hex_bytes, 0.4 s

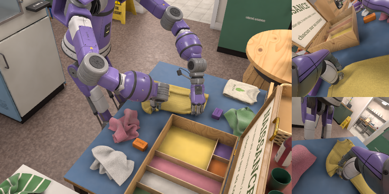R 43 883 908, 0 100 0, -5 0 100, 0, tips 18 47 121, 23 59 126, 4 52 124, -12 49 122. L 232 885 894, 0 100 0, -6 0 100, 0, tips 16 -45 121, 20 -59 125, 4 -57 124, -12 -56 122. Base. Camera 1699, 0 66 75, 100 0 0

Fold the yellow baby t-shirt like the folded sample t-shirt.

800800800800800800FFF8008008008008008008008008008008008007F7818809800800800FFF81977779880085D7CF80983B7E4800811800800800800
